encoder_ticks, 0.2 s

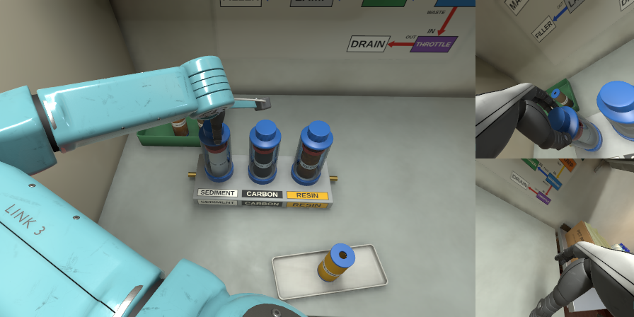R joints 95 37 -89 124 54 -89 87, 460 -105 258, 0 0 -100, 100 0 0, 96, tips 15 -12 123, 21 106 124, 4 106 125. L joints 54 101 -61 123 52 -67 84, 379 524 217, 0 -1 -100, -68 -74 0, 51, tips 15 -14 125, 21 -80 126, 4 -80 125. Torso joints 349. Base. Camera 71 256 671, 48 32 -82, 53 -85 -2
3135,2464,1035,3455,2658,1036,3040,96,15,-12,123,21,106,124,4,106,125,2659,3196,1355,3446,2637,1281,3001,51,15,-14,125,21,-80,126,4,-80,125,349,0,0,2048

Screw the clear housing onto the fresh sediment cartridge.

3135,2464,1035,3456,2658,1036,3041,96,15,-12,123,21,106,124,4,106,125,2669,3090,1399,3420,2625,1023,3219,43,15,-20,125,21,-75,126,4,-75,125,349,0,0,2048
